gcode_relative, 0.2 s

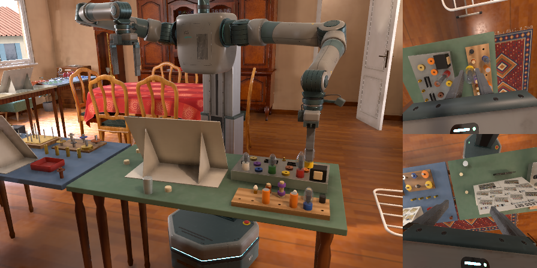R 511 -103 1236, 0 0 -100, 0 100 0, 128. L 440 708 980, 1 1 -100, 97 26 1, 34. Base. Camera 1522 1029 1394, -78 -56 -29, -58 81 -2

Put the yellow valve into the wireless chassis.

T2 G91 G1 X-29.8 Y-37.3 Z6.2 A-0.2 B0.2 C-0.4 S0.3
